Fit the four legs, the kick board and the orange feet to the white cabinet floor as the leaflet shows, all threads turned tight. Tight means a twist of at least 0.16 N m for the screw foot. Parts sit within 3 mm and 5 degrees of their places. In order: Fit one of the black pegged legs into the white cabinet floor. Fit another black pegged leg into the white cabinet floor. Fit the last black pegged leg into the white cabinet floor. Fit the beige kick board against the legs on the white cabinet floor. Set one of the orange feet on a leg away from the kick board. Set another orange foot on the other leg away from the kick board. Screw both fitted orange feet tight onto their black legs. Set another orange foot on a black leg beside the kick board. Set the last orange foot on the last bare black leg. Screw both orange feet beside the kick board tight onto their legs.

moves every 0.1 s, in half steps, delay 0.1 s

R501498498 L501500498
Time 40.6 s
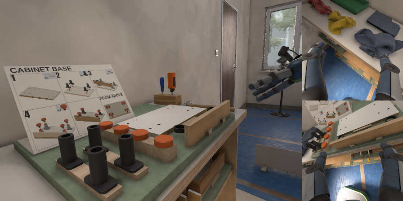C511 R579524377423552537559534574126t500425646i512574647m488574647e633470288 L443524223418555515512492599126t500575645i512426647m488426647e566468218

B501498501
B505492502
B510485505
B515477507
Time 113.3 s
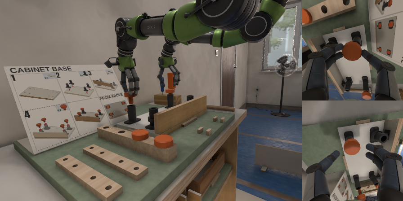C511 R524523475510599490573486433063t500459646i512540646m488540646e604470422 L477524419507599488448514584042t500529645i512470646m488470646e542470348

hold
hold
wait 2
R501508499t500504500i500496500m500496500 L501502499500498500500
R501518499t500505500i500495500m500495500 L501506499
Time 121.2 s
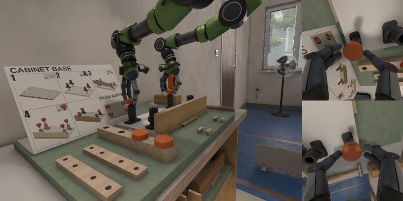C511 R524532475488599509421485559053t500464645i512535646m488535646e588452434 L477532419491599511562514423053t500535645i512466646m488465646e528451364

R506496500500358497500 L506496497500360500500
R506496500500358497500 L506498500501360499500
R506498500501358499500 L506498500501358499500
R504498501501360499500 L503498500501358499500
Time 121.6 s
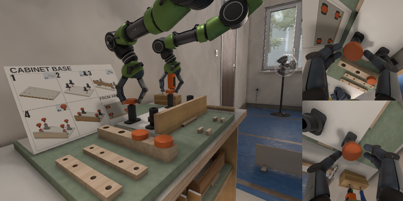C511 R524531475485599497402485485053t500464645i512535646m488535646e589455430 L477531419485599501598515489053t500535645i512466646m488465646e529456359

R503498500503360497500 L504498501501358499500
R501496501503360497500 L503498500501358499500
R501498501503358500500 L503498500501358499500
R501498501503358500500 L500498500503358500500
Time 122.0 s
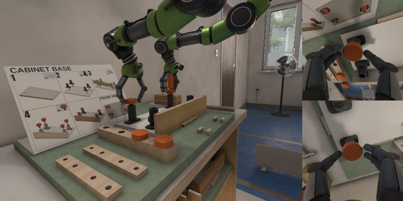C511 R524531475492599488441485420053t500464645i512535646m488535646e594462425 L477531419489599490577515562053t500535645i512466646m488465646e533462353

R501498501503358500500 L501498501503360500500
R500498500503360500500 L501498501501360501500
R500498500501360501500 L500498500501360501500
R500498500501368501500 L500498500501368501500
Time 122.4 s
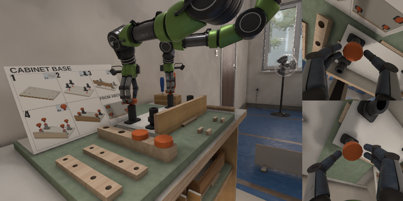C511 R524531475503599486516485402053t500464645i512535646m488535646e601468422 L477531419499599485510515598053t500535645i512466646m488465646e539468349

R500498500501386501500 L499496501503386503500
R500498500501416501500 L501498501503416503500
R500498500501450501500 L501498501503450503500
hold
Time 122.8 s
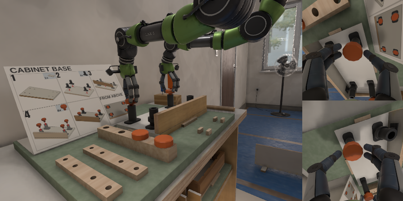C511 R524531475510599490568486428053t500464645i512535646m488535646e604470422 L477531420507599488452514587053t500535645i512466646m488465646e542470348

L501498499500492500500
hold
hold
R503498497500502500500t500504500i500496500m500496500 L501498499500502500500t500497500i500504500m500504500
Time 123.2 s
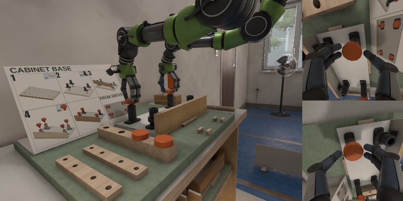C511 R523531475510599491573486433053t500464645i512535646m488535646e604470422 L477531420508599488447514583053t500535645i512466646m488465646e542470348

R503498497500504500500m500495500 L504498498500506500500t500496500m500505500
R503498497500508500500t500505500i500496500 L504498498500508500500i500505500
R503498500500514500500t500504500i500496500m500495500 L503498497500514500500t500496501i500505500m500505500
R503500500500530500500t500504500i500496500m500495500 L501498499500530500500t500496501m500505500
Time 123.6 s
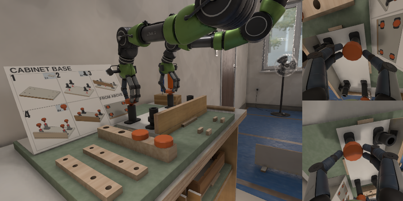C511 R524531475510599491571486431046t500468645i512531646m488531646e604470422 L477531420507599488449514585046t500532645i512470646m488469647e542470348

R503500500500552500500t500500501i500501500m500500501 L503500500500552500500t500501500i500500501m500501500
R504502498500582500500t500506499i500496499m500496499 L504500498500582500500t500494498i500504499m500504499
R506502500500610500500t500512497i500491499m500491498 L506502500500610500500t500488497i500509498m500509498
R506502500501628501500t500517495i500488498m500487497 L506502500500628500500t500483496i500512497m500512497
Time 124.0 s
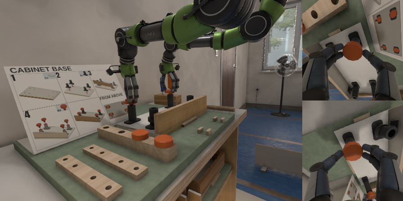C511 R524531475507599487546486412043t500469645i512530646m488530647e602469422 L477531419503599486478515596043t500531645i512471647m488471647e540469348

R506502500501638501500m500488497 L506500500501636499500m500512497
R506502500503640500500t500516496i500487497m500487497 L506500497501640499500t500484496i500513497m500514497
R504500498501640499500 L506500497501640499500
R506500497501640499500 L504500496501642499500
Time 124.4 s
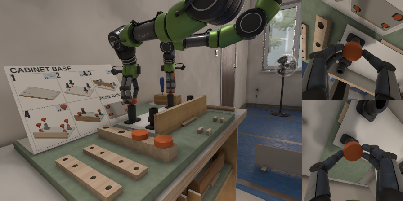C511 R524532475495599486474486405041t500471645i512530646m488529646e597464424 L478532419492599487550515585041t500530645i512472646m488471646e535464352

R506500497501640499500 L504500496501640499500
R507500495500642500500 L504500496500640497500
R505500494499642499500 L504500496499640499500
R505500494499640499500 L504500496499640499500
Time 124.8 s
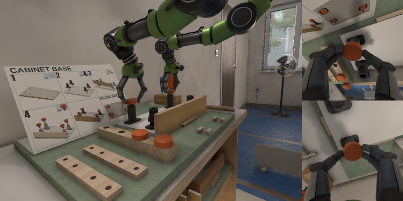C511 R524532475487599494414485451041t500471645i512530646m488529646e590457428 L478532419486599497596515525041t500530645i512472646m488471646e530457358

R503500494499640499500 L503500494499640499500
R503500494499640499500 L503500494499640499500
R503500494499640499500 L503500494499640499500
R503500494497640500500 L500500494499640499500
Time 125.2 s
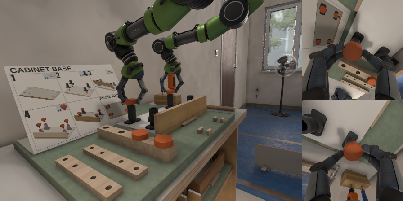C511 R525532474486599505405485526041t500471645i512530646m488529646e587451433 L478532419487599508586515451041t500530645i512472646m488471646e528452363

R500500494499640501500 L500500494497642500500
R500500494499642501500 L498500496499642501500
R498500496499642501500 L498500496499642501500
R498500496497642503500 L500500497499640501500
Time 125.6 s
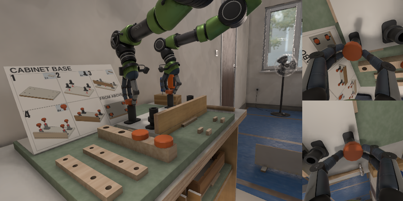C511 R524532474494599513450485585041t500471645i512530646m488529646e590453435 L477532419497599514526515405041t500530645i512472646m488471646e531453364

R499500499499642504500 L499500499499640501500
R499500499499642504500 L499500499500642503500
R499500499500642503500 L497500500500642503500
R497500500500642503500 L499500501500642503500
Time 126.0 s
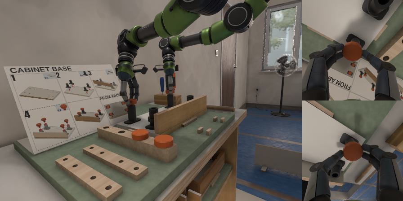C511 R524532474505599514525485596041t500471645i512530646m488529646e596460432 L477532419508599513452515414041t500530645i512472646m488471646e537460360

R497500500500642503500 L499500501500642503500
R497500503502642504500 L500500503502642504500
R499500501502642504500 L500500503503642503500
R500500503502640504500 L500500503503642503500
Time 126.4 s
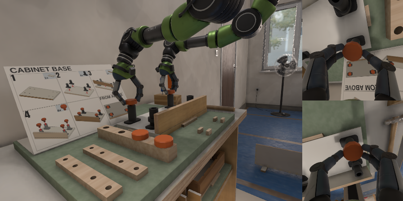C511 R524532474514599507585484550041t500471645i512530646m488529647e602466428 L477532419515599503405515473041t500530645i512472646m488471646e541466354

R500500503502636504500 L502500504503638503500
R500500503503618503500 L502500504503618503500
R500500503503594503500 L500500503504594501500
R500500503503560503500 L500500503504560501500
